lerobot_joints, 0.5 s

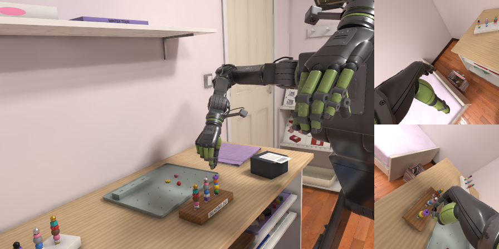R joints 99 88 -120 132 -120 39 -156, 363 -279 142, 1 0 -100, 86 52 1, 2, tips 15 35 124, 16 60 125, 6 45 65, -10 42 58, -22 41 52. L joints 80 42 -42 105 60 -109 43, 509 228 404, 0 0 -100, -100 0 0, 96, tips 15 12 123, 21 -106 124, 4 -106 125, -13 -107 122, -28 -104 102. Torso joints 448. Base. Camera 934 502 511, -51 -83 -22, -84 53 -7
{"right_j1.pos": 99.1, "right_j2.pos": 87.7, "right_j3.pos": -120.2, "right_j4.pos": 132.4, "right_j5.pos": -119.7, "right_j6.pos": 39.0, "right_j7.pos": -155.8, "right_grip.pos": 2, "right_thumb_x.pos": 15.3, "right_thumb_y.pos": 35.0, "right_thumb_z.pos": 124.3, "right_index_x.pos": 16.1, "right_index_y.pos": 59.5, "right_index_z.pos": 125.2, "right_middle_x.pos": 6.1, "right_middle_y.pos": 44.8, "right_middle_z.pos": 65.3, "right_ring_x.pos": -10.1, "right_ring_y.pos": 42.5, "right_ring_z.pos": 57.7, "right_little_x.pos": -21.7, "right_little_y.pos": 41.2, "right_little_z.pos": 52.2, "left_j1.pos": 80.5, "left_j2.pos": 42.3, "left_j3.pos": -41.5, "left_j4.pos": 105.1, "left_j5.pos": 60.4, "left_j6.pos": -109.0, "left_j7.pos": 43.4, "left_grip.pos": 100, "left_thumb_x.pos": 15.0, "left_thumb_y.pos": 12.0, "left_thumb_z.pos": 123.1, "left_index_x.pos": 21.1, "left_index_y.pos": -105.6, "left_index_z.pos": 124.2, "left_middle_x.pos": 4.0, "left_middle_y.pos": -106.2, "left_middle_z.pos": 125.3, "left_ring_x.pos": -12.6, "left_ring_y.pos": -106.9, "left_ring_z.pos": 121.5, "left_little_x.pos": -28.2, "left_little_y.pos": -104.4, "left_little_z.pos": 102.2, "t1.pos": 448.5, "forward.pos": 0.0, "left.pos": 0.0, "turn_left.pos": 0.0}

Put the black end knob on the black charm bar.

{"right_j1.pos": 98.4, "right_j2.pos": 87.3, "right_j3.pos": -120.5, "right_j4.pos": 132.0, "right_j5.pos": -117.6, "right_j6.pos": 37.7, "right_j7.pos": -159.8, "right_grip.pos": 0, "right_thumb_x.pos": 16.3, "right_thumb_y.pos": 39.5, "right_thumb_z.pos": 123.3, "right_index_x.pos": 16.1, "right_index_y.pos": 55.0, "right_index_z.pos": 124.2, "right_middle_x.pos": 6.1, "right_middle_y.pos": 43.8, "right_middle_z.pos": 66.8, "right_ring_x.pos": -10.1, "right_ring_y.pos": 41.5, "right_ring_z.pos": 59.2, "right_little_x.pos": -20.7, "right_little_y.pos": 40.2, "right_little_z.pos": 53.7, "left_j1.pos": 80.5, "left_j2.pos": 42.3, "left_j3.pos": -41.5, "left_j4.pos": 105.2, "left_j5.pos": 60.4, "left_j6.pos": -109.0, "left_j7.pos": 43.4, "left_grip.pos": 100, "left_thumb_x.pos": 15.0, "left_thumb_y.pos": 12.0, "left_thumb_z.pos": 123.1, "left_index_x.pos": 21.1, "left_index_y.pos": -105.6, "left_index_z.pos": 124.2, "left_middle_x.pos": 4.0, "left_middle_y.pos": -106.2, "left_middle_z.pos": 125.3, "left_ring_x.pos": -12.6, "left_ring_y.pos": -106.9, "left_ring_z.pos": 121.5, "left_little_x.pos": -28.2, "left_little_y.pos": -104.4, "left_little_z.pos": 102.2, "t1.pos": 448.5, "forward.pos": 0.0, "left.pos": 0.0, "turn_left.pos": 0.0}
